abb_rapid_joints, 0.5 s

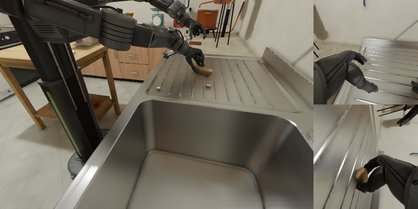R joints 73 -1 -98 70 22 -54 22, 614 122 923, 58 -33 -74, 49 87 0, 35, tips 13 12 105, 20 60 106, 5 59 106, -8 34 56, -18 33 50. L joints 105 73 -122 103 55 -26 98, 589 331 1023, 32 -56 -77, -87 -50 0, 71, tips 13 2 104, 20 -81 105, 6 -80 106, -8 -34 55, -18 -33 50. Torso joints 767. Camera 592 -592 1203, -21 78 -58, 97 25 -2
T_ROB_R: MoveAbsJ [72.8,-1.4,-97.5,69.5,21.9,-54.4,22.2], vmax, fine, tool0;
T_ROB_R: g_MoveTo 34.7;
T_ROB_R: Set_thumb [12.6,12.2,104.8];
T_ROB_R: Set_index [19.8,59.7,105.6];
T_ROB_R: Set_middle [5.0,59.2,105.7];
T_ROB_R: Set_ring [-8.3,33.7,55.6];
T_ROB_R: Set_little [-17.8,32.8,49.9];
T_ROB_L: MoveAbsJ [105.1,72.7,-121.9,103.0,55.3,-25.6,98.1], vmax, fine, tool0;
T_ROB_L: g_MoveTo 70.5;
T_ROB_L: Set_thumb [13.0,2.4,104.4];
T_ROB_L: Set_index [20.1,-81.0,105.3];
T_ROB_L: Set_middle [5.8,-80.5,105.6];
T_ROB_L: Set_ring [-8.4,-34.3,55.3];
T_ROB_L: Set_little [-18.1,-33.2,50.0];
Set_torso [767.1];

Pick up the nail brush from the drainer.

T_ROB_R: MoveAbsJ [77.5,4.9,-97.7,77.6,27.5,-51.1,17.0], vmax, fine, tool0;
T_ROB_R: g_MoveTo 14.8;
T_ROB_R: Set_thumb [17.7,60.3,82.6];
T_ROB_R: Set_index [17.0,33.3,95.1];
T_ROB_R: Set_middle [4.2,36.7,94.9];
T_ROB_R: Set_ring [-8.3,33.6,51.4];
T_ROB_R: Set_little [-17.0,33.8,46.3];
T_ROB_L: MoveAbsJ [105.2,72.7,-121.8,103.1,55.3,-25.7,98.1], vmax, fine, tool0;
T_ROB_L: g_MoveTo 70.8;
T_ROB_L: Set_thumb [13.1,2.3,104.4];
T_ROB_L: Set_index [20.1,-81.1,105.3];
T_ROB_L: Set_middle [5.8,-80.6,105.7];
T_ROB_L: Set_little [-17.9,-33.2,50.1];
